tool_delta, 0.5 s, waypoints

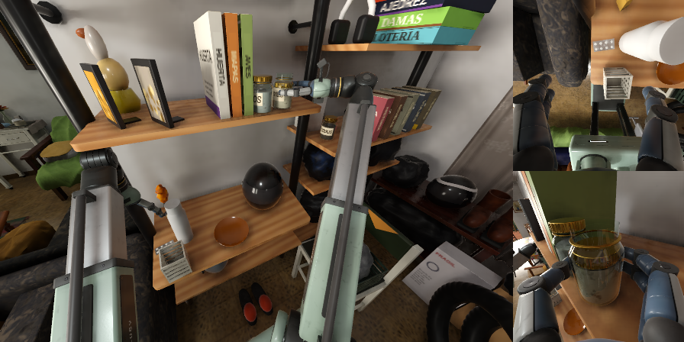R 97 113 651, -96 9 26, 26 0 97, 63, tips 0 -42 145, 12 38 147, -12 38 147. L -411 480 383, 0 100 0, 90 0 43, 126, tips 0 75 145, 12 -74 147, -12 -74 147. Camera 735, 0 57 82, 100 0 0

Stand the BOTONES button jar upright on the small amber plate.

R515451443500500500485t500528494i500477496m500477496 L500500500
